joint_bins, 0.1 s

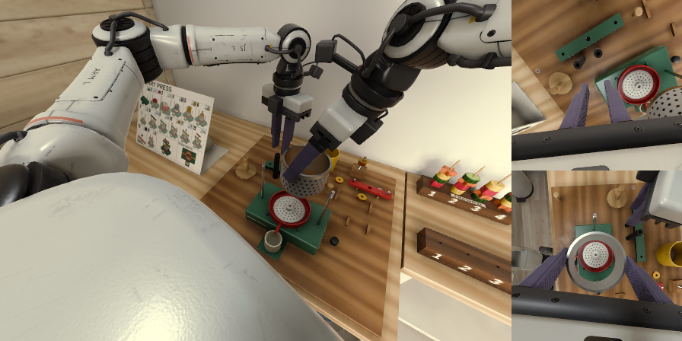R joints 130 -14 -121 71 -25 55 -33, 415 202 274, -2 37 -93, 100 4 0, 103. L joints 110 55 -107 92 -79 89 30, 489 330 206, 0 0 -100, -9 -100 0, 30. Torso joints 378. Base. Head 46 45. Camera 126 59 550, 49 51 -71, 72 -69 0

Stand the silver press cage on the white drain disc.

118 126 129 131 111 120 142 191 128 129 128 128 128 128 128 59 128 128 128 128 128 128
